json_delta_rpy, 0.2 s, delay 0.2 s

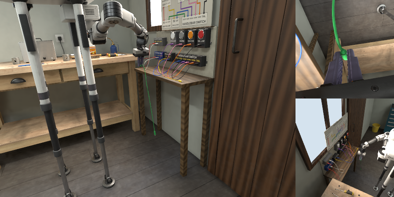R 511 -74 859, 1 27 -96, -100 -1 -2, 11. Base. Camera -112 -1271 1061, 46 82 -33, 86 -50 -5

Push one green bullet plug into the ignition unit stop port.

{"arm": {"position": {"x": 0.1, "y": -0.1, "z": 0.5}, "grip": 0.00}}
